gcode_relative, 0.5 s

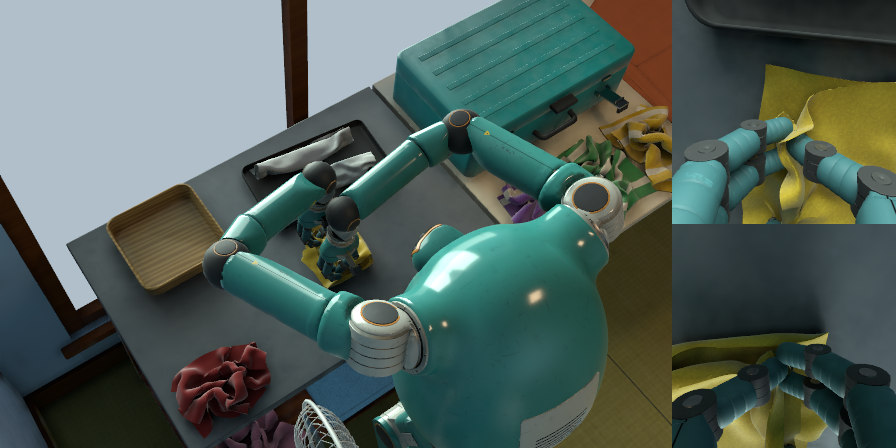R 342 116 816, 1 3 -100, 2 100 3, 0, tips 0 -6 144, 12 3 145, -12 3 146. L 439 112 817, 0 3 -100, -2 -100 -3, 0, tips 0 10 144, 12 -2 146, -12 -2 145. Base. Camera -393 620 2466, 43 -29 -85, -53 -85 2

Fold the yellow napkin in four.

T1 G91 G1 X-0.5 Y1.0 Z-3.4
T1 M100 (thumb) 0.0 -8.5 5.1
T1 M100 (index) 0.0 7.3 3.8
T1 M100 (middle) 0.0 8.3 4.9
T2 G91 G1 X0.5 Y1.3 Z-4.2 A0.5 B-0.2 C0.0 S0.0
T2 M100 (thumb) 0.0 9.0 4.7
T2 M100 (index) 0.0 -9.4 4.3
T2 M100 (middle) 0.0 -8.7 4.3
